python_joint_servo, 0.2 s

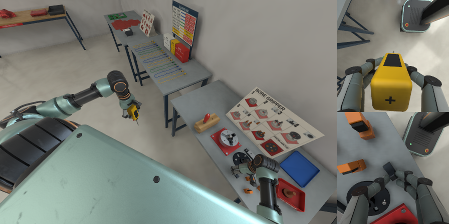R joints -5 16 90 19 -89 -112, 373 -324 32, -7 5 -100, -37 93 7, 11, tips 0 -14 145, 12 14 147, -12 14 147. L joints -10 65 128 64 -96 34, 353 373 280, 0 0 -100, -100 0 0, 36, tips 0 26 145, 12 -27 147, -12 -27 146. Torso joints 930. Base. Camera 117 32 830, 50 24 -83, 43 -90 0
right.servo_j([-0.080, 0.286, 1.567, 0.340, -1.552, -1.956])
right.gripper.move(0.011)
right.move_thumb(0.000, -0.014, 0.145)
right.move_index(0.012, 0.014, 0.147)
right.move_middle(-0.012, 0.014, 0.147)
left.servo_j([-0.181, 1.140, 2.236, 1.121, -1.680, 0.595])
left.gripper.move(0.036)
left.move_thumb(0.000, 0.026, 0.145)
left.move_index(0.012, -0.027, 0.147)
left.move_middle(-0.012, -0.027, 0.146)
torso.move(0.930)
base.move(0.000, 0.000, 0.000)

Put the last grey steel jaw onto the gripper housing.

right.gripper.move(0.003)
right.move_thumb(0.000, -0.010, 0.145)
right.move_index(0.012, 0.008, 0.147)
right.move_middle(-0.012, 0.009, 0.147)
left.servo_j([-0.179, 1.142, 2.237, 1.124, -1.680, 0.597])
left.gripper.move(0.021)
left.move_thumb(0.000, 0.001, 0.136)
left.move_index(0.012, -0.006, 0.140)
left.move_middle(-0.012, -0.006, 0.140)
